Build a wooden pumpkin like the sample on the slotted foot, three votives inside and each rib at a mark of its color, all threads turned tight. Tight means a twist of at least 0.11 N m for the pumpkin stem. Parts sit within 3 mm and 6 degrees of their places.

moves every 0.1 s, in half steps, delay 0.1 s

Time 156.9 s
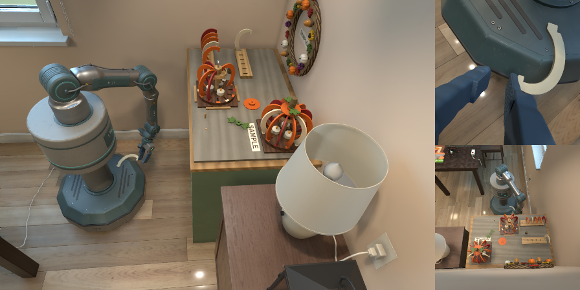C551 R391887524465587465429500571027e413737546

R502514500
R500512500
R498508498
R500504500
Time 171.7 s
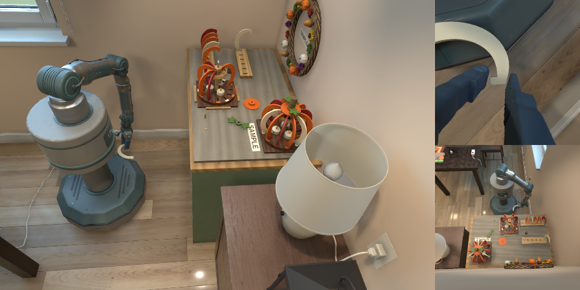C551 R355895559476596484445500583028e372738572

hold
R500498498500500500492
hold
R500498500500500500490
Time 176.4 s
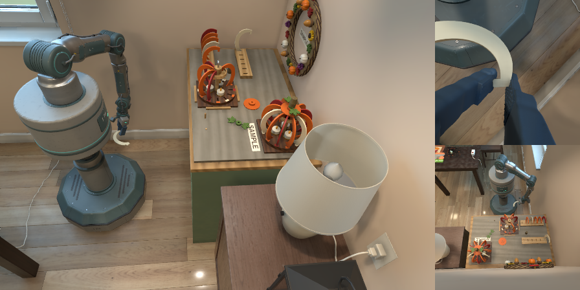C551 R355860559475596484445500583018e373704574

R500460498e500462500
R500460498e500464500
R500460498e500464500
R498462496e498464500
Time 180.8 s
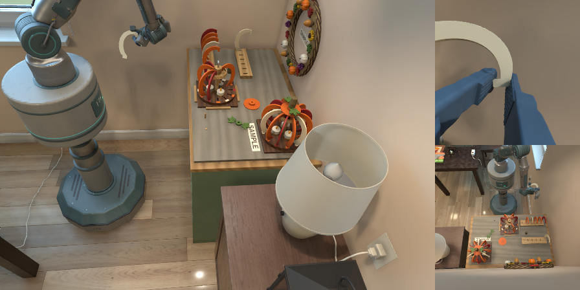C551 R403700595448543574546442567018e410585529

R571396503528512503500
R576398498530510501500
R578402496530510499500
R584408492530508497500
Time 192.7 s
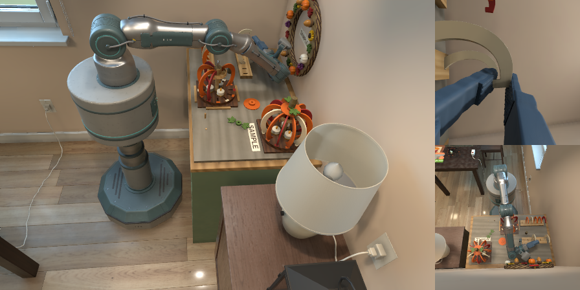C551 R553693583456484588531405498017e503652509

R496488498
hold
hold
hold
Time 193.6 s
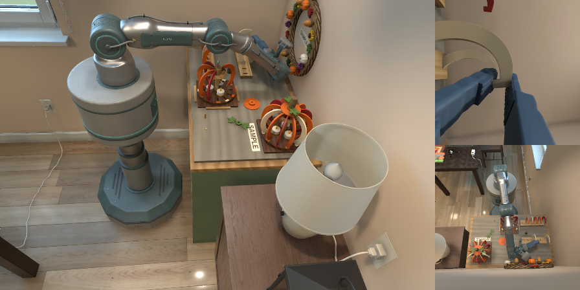C551 R553691584456484588532405498017e503651509

R496500498
R496504498
R496506498
R498506498
R498506498
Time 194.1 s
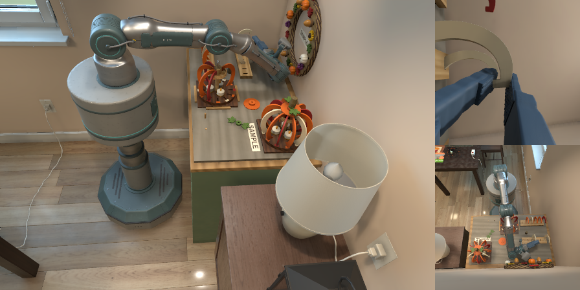C551 R553692584456484588532405498017e503652509

R496506496
R496508496
R496506498
hold
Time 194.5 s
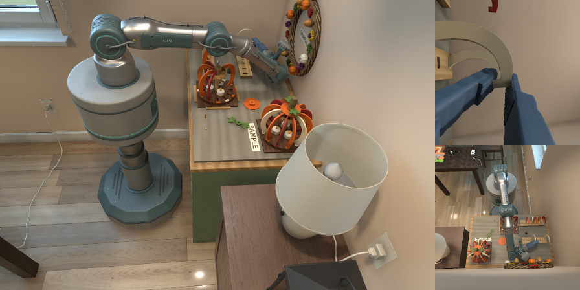C551 R553695584456484588531405498017e503655509

R496496498
hold
hold
hold
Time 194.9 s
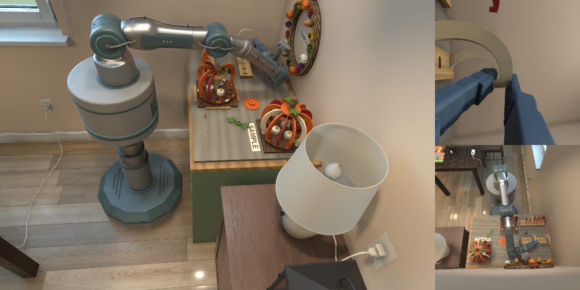C551 R553695584456484588532405498017e503655509

hold
hold
R496496498500500500518
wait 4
R496494498
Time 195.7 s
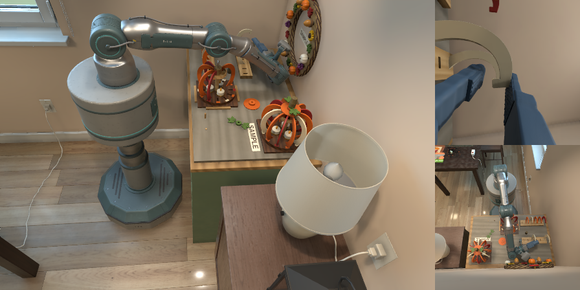C551 R553695584456484588532405498036e503655509

R496490498
R498490496
R499494490
R500498482
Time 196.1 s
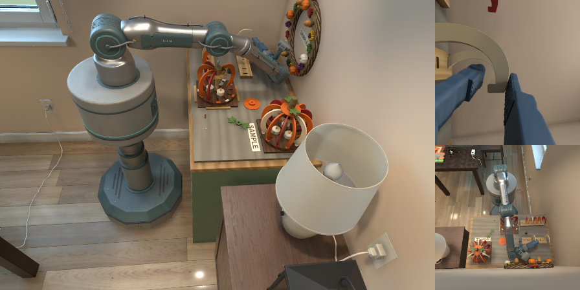C551 R553694584456484588532405498036e503654509

R501496474
R502496464
R504496455
R489492455
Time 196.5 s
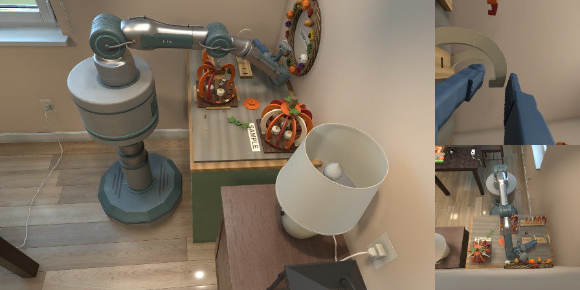C551 R554694579456484588532405498036e503654506

R472488461
R457478474
R450472487500498498500
R451464495
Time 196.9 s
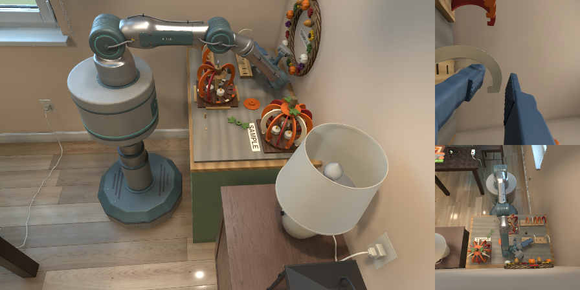C551 R550692571457483589532405498036e504644502

R453460497
R462454498
R472454499
R484458500
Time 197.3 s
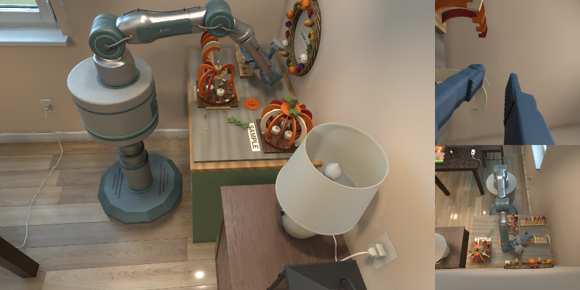C551 R541684570457484589531405498036e503627502

R490466499
R494474499
R496482498
hold
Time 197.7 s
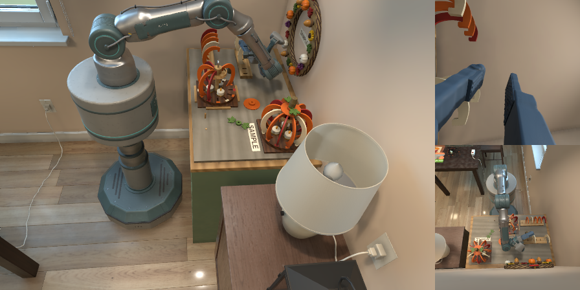C551 R539677570456484588531405498036e501620502

hold
hold
hold
R492498499496500498500
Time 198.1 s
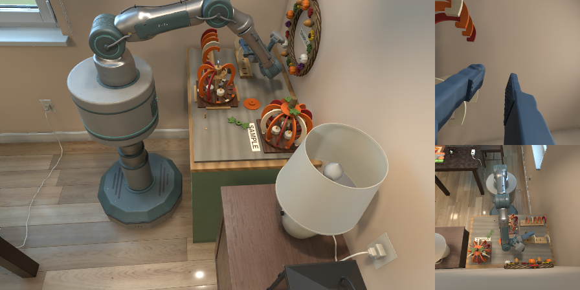C551 R539676570456484588531405498036e501620502

R484500500487500495478
R472504499477500488500
R460508498464498484500
R447512495452498481500
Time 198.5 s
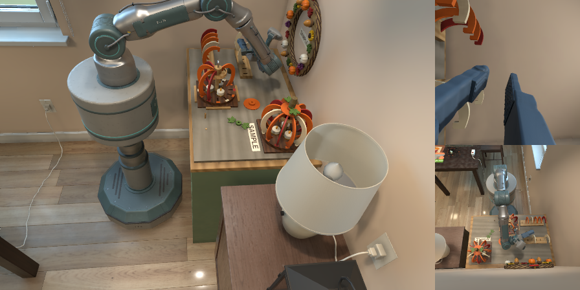C551 R535678570455497590526404510019e499613502

R439516494441500476500
R433518493435500472500
R433518493433498473500
R433518491433498473500
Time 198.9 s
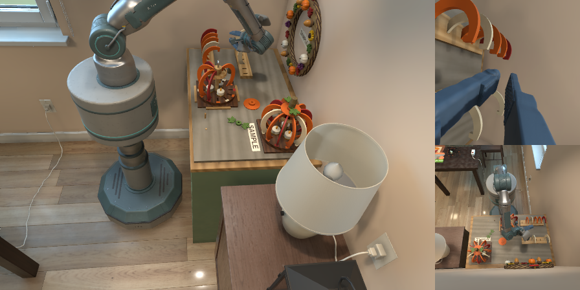C551 R521682569459542581510414550014e486589503

R435518489433500473500
R435518489433502471500
R437516488435502470500
R438516486435500472500
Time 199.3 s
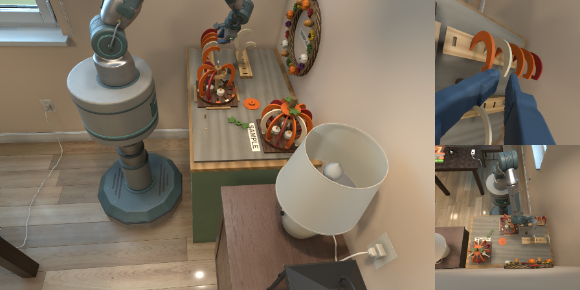C551 R507687566472582550496447585014e465568509

R440516486439500474500
R451518489447502475500
R459516492458502480500
R471514493471502487500
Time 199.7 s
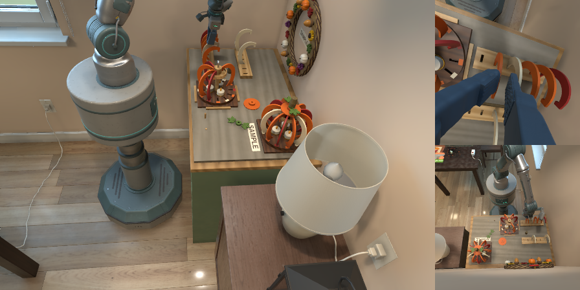C551 R495691564490599511490488599014e448559517

R483510494483500492500
R491504495492500497500
R496498496
hold
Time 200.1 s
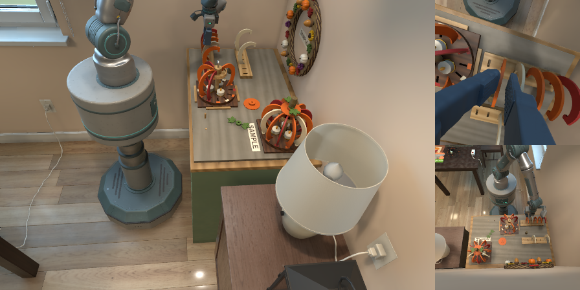C551 R492693563495600499490500600014e445559522

hold
R495498492
R495500488
R495502492
R498506496
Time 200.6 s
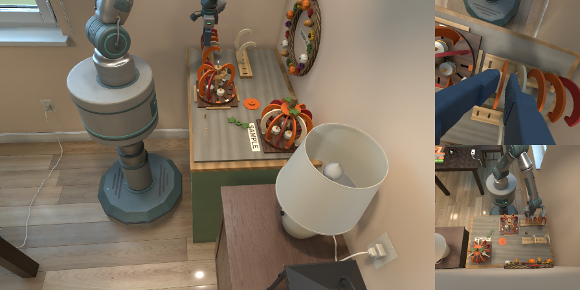C551 R492693562495600500490500600014e445559521

R498514498
R498522498
R498530498
R498534498
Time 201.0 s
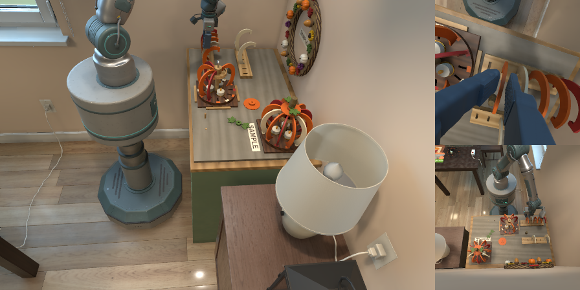C551 R492697562495600499490500600014e447561523

R498530498
R498520498
R498512496
R500504496
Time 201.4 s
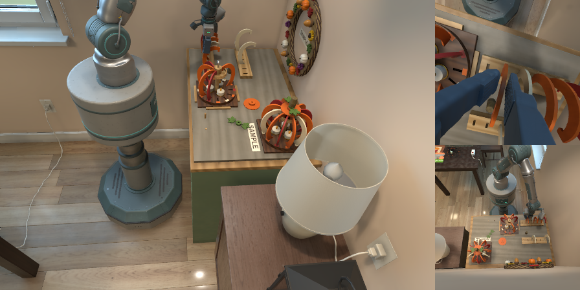C551 R492703562495600499490500600014e450564526

R500500496
R500498496500500500486
hold
hold
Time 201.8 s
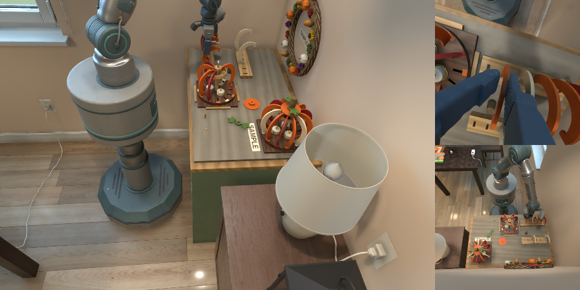C551 R492704562495600499490500600012e451564526

hold
hold
hold
R498468496
R498434496
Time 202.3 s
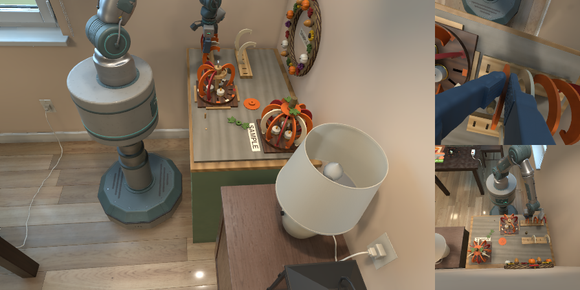C551 R492704562495600499490500600005e451564526

R499402490502496500500
R500390482500490500500
R506388461500476500500
R512396440500462500500
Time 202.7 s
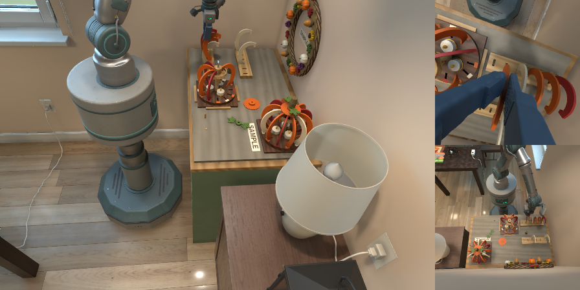C551 R492683559496600500485499599005e441556517

R516408422502452500500
R519418410502444500500
R520428401500438498500
R522436397500434498500
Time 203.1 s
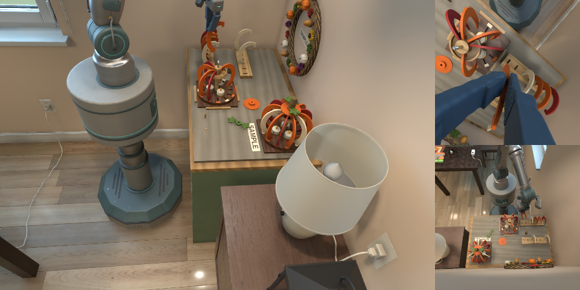C551 R496664542496600501449497586005e430549504

R523444391500430498500
R525452387500428498500
R526464383498426498500
R526478383498424498500
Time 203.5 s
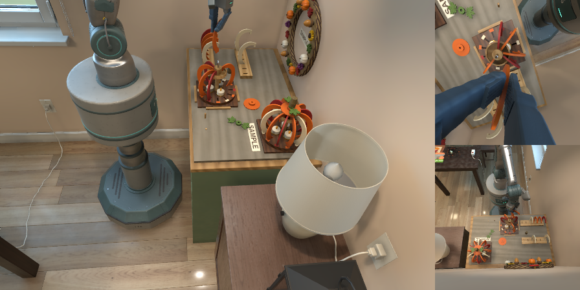C551 R502653520498600502413497549005e423546494

R527502385498424498500
R523528393498430498500
R516566424498450498500
R508598457496472498500
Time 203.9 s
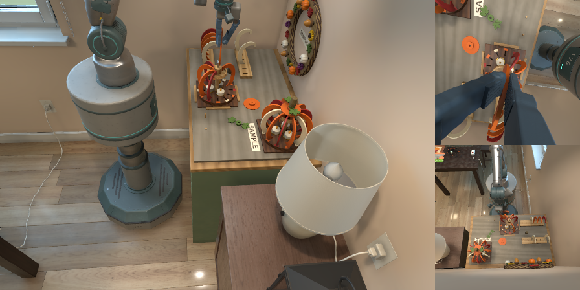C551 R507655497499600502400499498005e424546490

R502616484
R500620498
R498616502
R498606500
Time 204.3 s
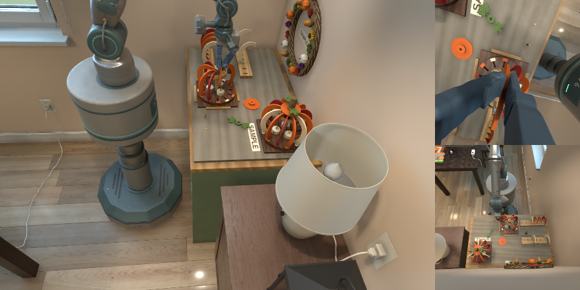C551 R508680493498600500400498491005e438550490

R498584500
R496558500
R496528500
R496508500
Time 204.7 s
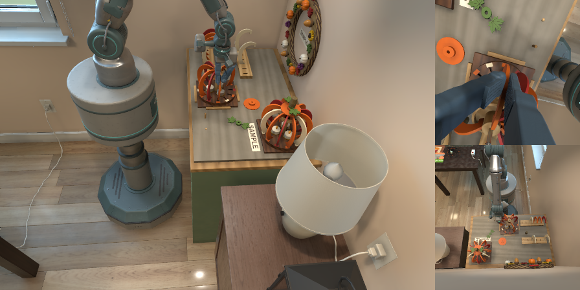C551 R508697493499600500400499491005e451556490

hold
hold
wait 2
R500498502
hold
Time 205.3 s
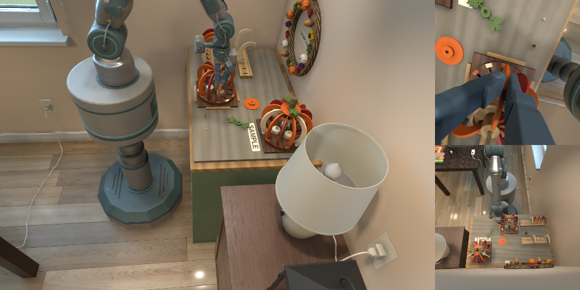C551 R508697494499600500400499491005e452557490

hold
hold
R498498500502498500500
R498500504
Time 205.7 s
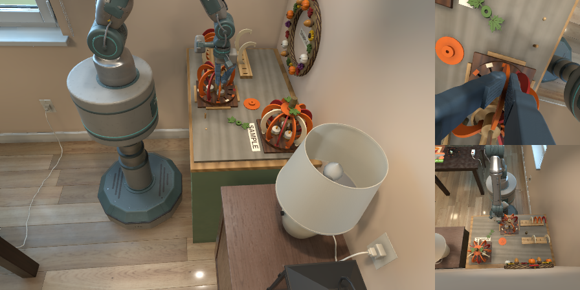C551 R508697494499600500400499491005e452557491

R498500504500498502500
R498502502
R498504500
R498506500
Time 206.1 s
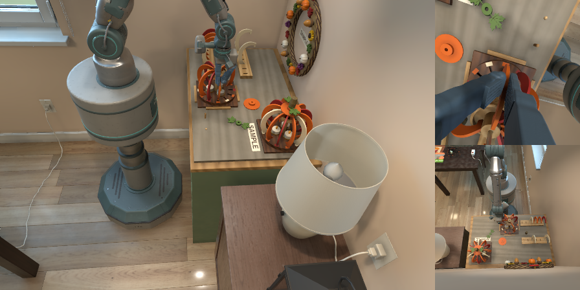C551 R509698494498600500401498489005e453557491

R498508500
R498510500
R498510500
R498508500
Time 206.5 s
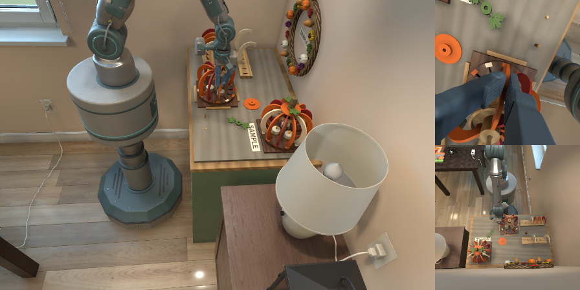C551 R509700494498600500401498489005e455558491

R496506500500500498500
R496508500
R498506500
hold
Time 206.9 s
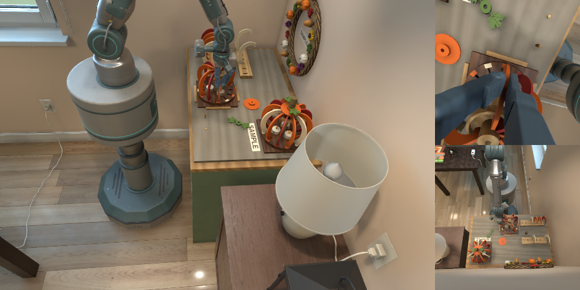C551 R508702494499600500401499489005e456559491

hold
hold
R498500500500500500510
R498500500500500500507
hold
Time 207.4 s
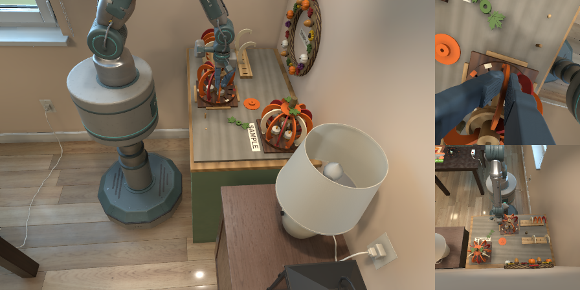C551 R509703494498600500401498489015e457559491

hold
R496496498
R494496499
R494478499
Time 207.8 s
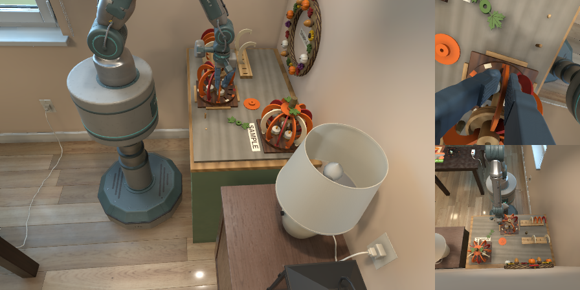C551 R508702494498600500401498489013e457559491

R496450500
R496420500
R496402502500502500500
R494408525500514500500
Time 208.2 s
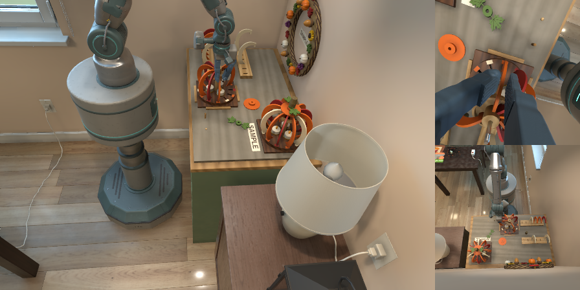C551 R508690494499600500401499490013e449555491

R486432562498534502500
R480462597498554502500
R475486615500564502500
R474502621500570502500
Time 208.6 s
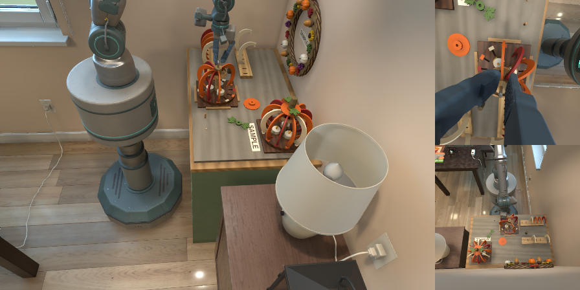C551 R505678509498600499402498519013e437550494

R472512623500570502500
R472518623500570500500
R472522623500570500500
R472524621502570500500
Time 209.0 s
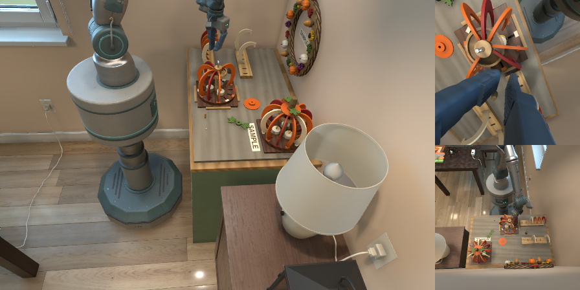C551 R499681535497600498424499565013e438552504

R472530619502570502500
R472534617502568502500
R473536613500564500500
R477536595500554500500
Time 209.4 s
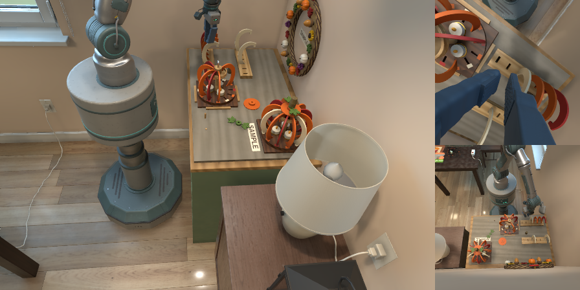C551 R493688560495600499466500594013e442556517

R483532568502540500500
R490524537502524500500
R495510515
hold
